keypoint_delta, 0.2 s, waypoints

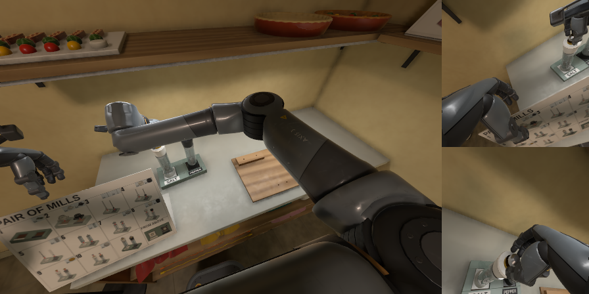R -268 422 423, 0 100 1, 3 -1 100, 30, tips 16 24 123, 26 70 125, 6 70 124, -13 40 63. L -447 348 191, 18 94 -30, 50 -35 -79, 59, tips 17 -9 124, 27 -85 125, 6 -85 125, -16 -85 121. Base. Head -16 47. Camera 684, 0 73 68, 100 0 0

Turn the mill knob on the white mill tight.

R502499500523500500476500500t500500500i500501500m500499500r500500503 L501499500502499497498502504t500500500i500500500m500500500r500500500 B500500500
